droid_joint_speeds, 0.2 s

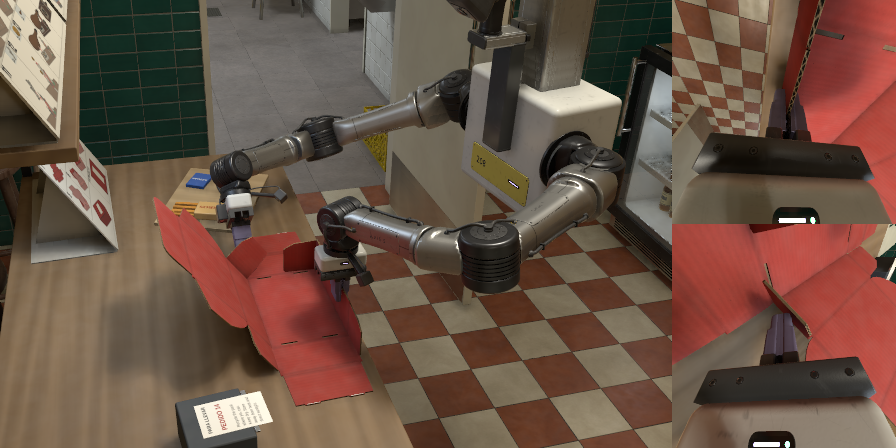R joints 61 34 -55 76 97 -70 38, 641 -156 69, 11 69 -71, 11 70 70, 0. L joints 89 27 -99 98 88 -81 -27, 521 79 60, 1 0 -100, 99 -16 1, 3. Torso joints 317. Base. Camera 1130 1274 1022, -38 -77 -51, -90 44 2

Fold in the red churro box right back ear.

[-0.07, -0.07, -0.08, 0.44, -0.24, 0.17, 0.49, 1.00, 0.00, 0.00, 0.00, -0.01, 0.00, 0.00, 0.00, 1.00, 0.000, 0.000, 0.000, 0.00]
